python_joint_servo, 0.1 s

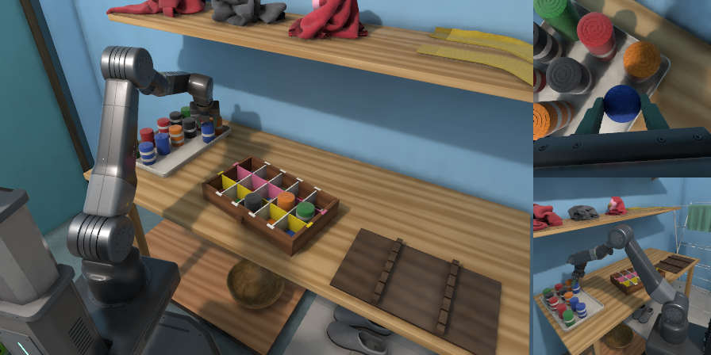R joints -3 47 62 10 48 -23, 752 -2 82, 40 14 -91, 35 -94 0, 51. Torso joints 322. Base. Camera -441 -540 768, 78 19 -60, 24 -97 1
arm.servo_j([-0.049, 0.812, 1.080, 0.170, 0.836, -0.393])
arm.gripper.move(0.051)
torso.move(0.322)
base.move(0.000, 0.000, 0.000)

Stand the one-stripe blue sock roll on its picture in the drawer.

arm.servo_j([-0.049, 0.809, 1.078, 0.170, 0.842, -0.393])
arm.gripper.move(0.036)
